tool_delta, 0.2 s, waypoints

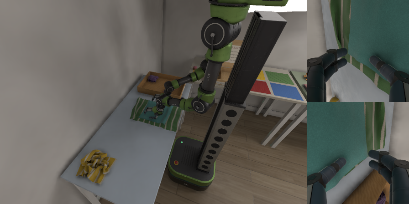R 17 919 1052, -70 67 27, -62 -74 24, 44, tips 0 -32 146, 12 29 147, -12 29 147. L -47 920 881, -69 67 26, 63 74 -24, 44, tips 0 32 146, 12 -29 147, -12 -29 147. Base. Camera 1760, 0 66 75, 100 0 0

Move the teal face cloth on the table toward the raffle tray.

R500496487509500500505t500495501i500501500m500500500 L499505486490500500507t500507501i500500500m500500500 B500500500
